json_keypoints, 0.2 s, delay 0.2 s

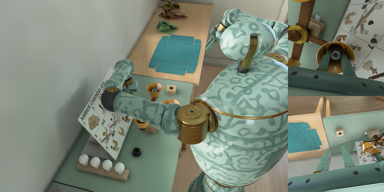R 477 -367 327, 35 33 -88, -68 73 0, 31. L 558 155 171, 1 -1 -100, 68 74 0, 30. Base. Camera -279 684 1047, 60 -46 -66, -63 -78 -3
{"right": {"points": [434.3, -405.9, 432.1, 494.1, -385.4, 327.0, 459.3, -348.2, 326.7]}, "left": {"points": [556.3, 155.9, 290.6, 574.7, 173.8, 170.7, 540.6, 136.7, 170.5]}, "base": [0.0, 0.0, 0.000]}

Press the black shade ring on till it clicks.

{"right": {"points": [436.0, -405.7, 431.8, 495.7, -385.2, 326.6, 460.9, -348.0, 326.4]}, "left": {"points": [553.4, 155.5, 316.1, 571.3, 174.3, 196.2, 536.9, 136.9, 196.0]}, "base": [-0.1, 0.0, 0.000]}
